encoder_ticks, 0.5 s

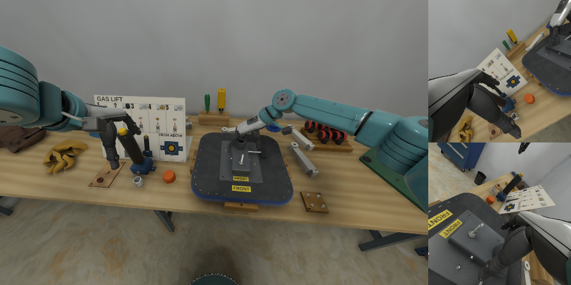R joints 94 32 -93 70 117 -59 -54, 575 -117 925, 0 0 -100, 13 99 0, 71, tips 15 -12 123, 15 104 124, 6 44 76. L joints 130 64 -99 139 77 -82 76, 416 225 1081, 0 0 -100, -100 0 0, 96, tips 15 12 123, 21 -106 124, 4 -106 125. Torso joints 278. Base. Camera 162 1 1337, 72 1 -69, 1 -100 0
3114,2409,994,2850,3380,1380,1439,71,15,-12,123,15,104,124,6,44,76,3523,2780,919,3631,2926,1110,2911,96,15,12,123,21,-106,124,4,-106,125,278,0,0,2048

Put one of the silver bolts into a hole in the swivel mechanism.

3151,2501,982,2976,3344,1413,1559,55,15,0,124,15,91,125,6,44,74,3523,2780,919,3631,2926,1110,2912,96,15,12,123,21,-106,124,4,-106,125,278,0,0,2048
